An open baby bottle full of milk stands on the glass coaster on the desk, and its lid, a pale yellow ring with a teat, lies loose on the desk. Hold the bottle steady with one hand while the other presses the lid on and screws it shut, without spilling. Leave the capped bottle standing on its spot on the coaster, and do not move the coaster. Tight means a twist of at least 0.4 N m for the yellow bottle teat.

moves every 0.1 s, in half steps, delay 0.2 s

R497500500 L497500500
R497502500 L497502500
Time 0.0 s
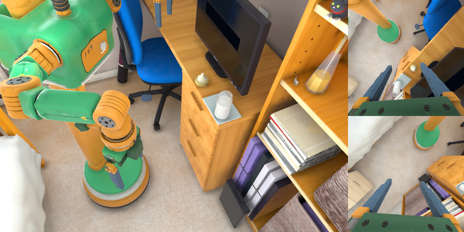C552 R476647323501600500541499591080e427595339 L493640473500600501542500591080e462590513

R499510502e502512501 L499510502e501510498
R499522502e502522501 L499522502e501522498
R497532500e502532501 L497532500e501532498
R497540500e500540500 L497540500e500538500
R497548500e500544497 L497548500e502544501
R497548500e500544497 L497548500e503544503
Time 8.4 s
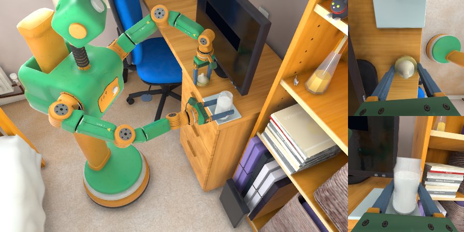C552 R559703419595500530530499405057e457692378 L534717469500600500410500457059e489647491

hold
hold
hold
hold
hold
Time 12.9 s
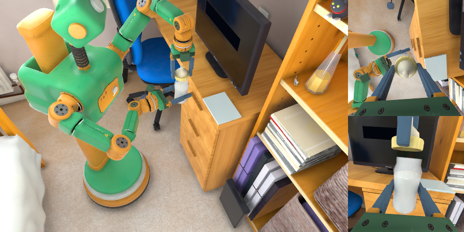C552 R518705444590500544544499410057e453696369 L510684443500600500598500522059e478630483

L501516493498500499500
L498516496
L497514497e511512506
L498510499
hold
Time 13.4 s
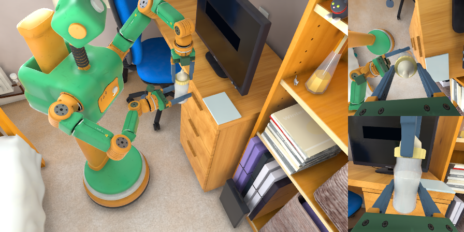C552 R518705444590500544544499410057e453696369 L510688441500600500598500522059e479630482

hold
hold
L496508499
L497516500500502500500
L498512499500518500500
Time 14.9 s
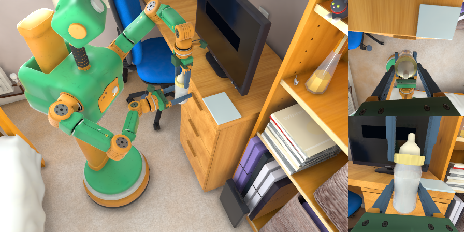C552 R518706444590501543543499410057e453696369 L510690442499600500542501409059e485637485

L500506497497604497500
L500506497497604497500
L500504497498602499500
L500504497498604499500
L500504497497604497500
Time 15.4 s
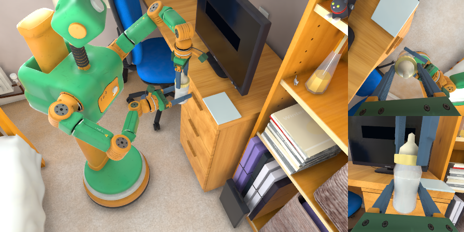C552 R518706444590501543543500410057e453696369 L510690442499600501457500409059e487640485

L498504496496604499500
L498504496498604499500
L499504494498602499500
L499504494497602500500e500502500
L498504496497604500500
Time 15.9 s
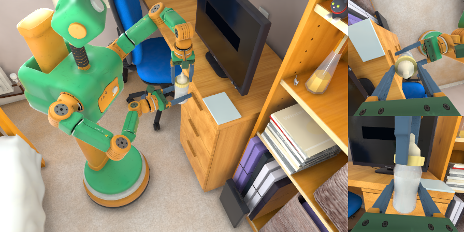C552 R518705444590500543543500410057e453696369 L510690442500600501400500494059e488642486

L497504495497604500500
L497504495497602500500e499498502
L497504495497594500500
L495504496497580500500
L497504497497566500500
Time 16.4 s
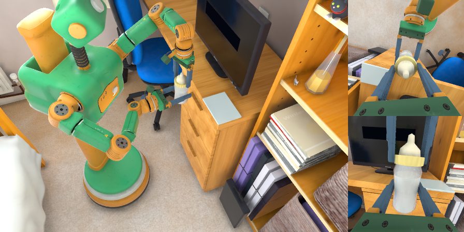C552 R518705444590500543543500410057e453696368 L511690442500600501431499572059e488642485

L497504497497560500500e499500502
L495504496498558499500
L495502496498554499500
L497502497497546500500
L497502497497528500500
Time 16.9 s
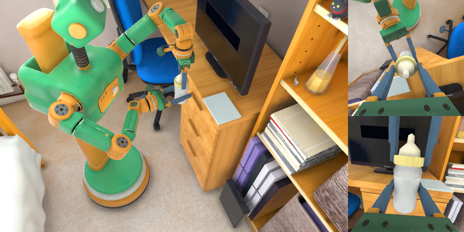C552 R518705444591500541541499409057e453696369 L511691442500600501489499599059e488641485

hold
hold
L495502496499504502521
hold
hold
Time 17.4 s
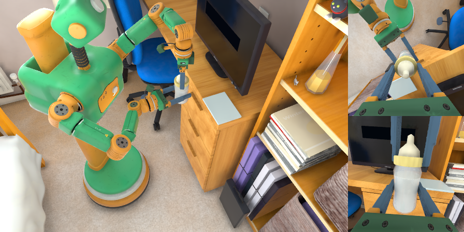C552 R518705444591500542542499409056e453696369 L511691442501600501504499600059e488642486

hold
L496498499
L496488499
L496472499
L493448502
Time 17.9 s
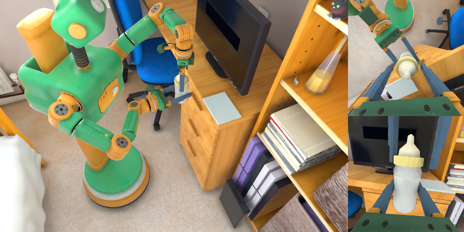C552 R518705444590500544544499410056e453696369 L510691441500600500506500600080e488642486

R498498499 L485428506
R505494494 L466424519
R514488489498502499500 L448430532e465470521
R531480478498504499500 L436456543500500500500e457476540
R548472470500506500500 L433482544e458488548
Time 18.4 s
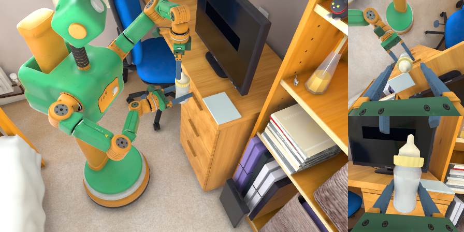C552 R519704443590500544544499410056e453695368 L506674445500600500506500600080e484636484

R567470456500508500500 L447496534e470496537
R581470448500510500500 L466498519e481498520
R588476443500510500500 L484500507
R588486443500510500500 L493500502
R584492445500510500500
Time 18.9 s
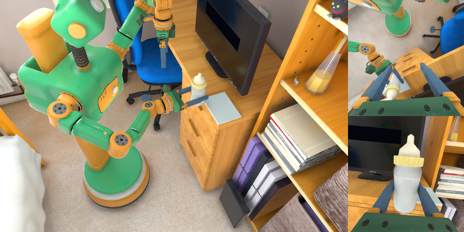C552 R537698433593501538538499407056e456688366 L493670453501600500506500600080e475633495

R576496451500510500500
R557504462
R537512471500506500500e506506531
R515522484
R502526494
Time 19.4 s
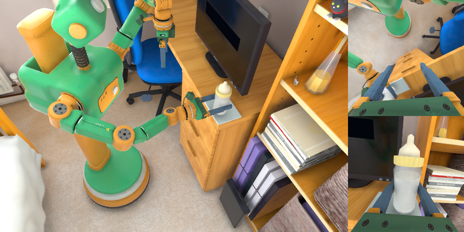C552 R557698420595501532532499405056e458687373 L493670454500600500505500600080e474633495

R497522497
R497512497
R497504500
hold
hold
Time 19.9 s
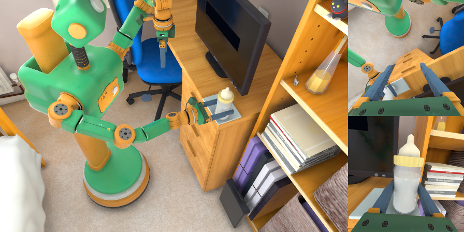C552 R559703419595501530530499405056e458691377 L493670454500600500506500600080e474633495

hold
hold
hold
hold
hold
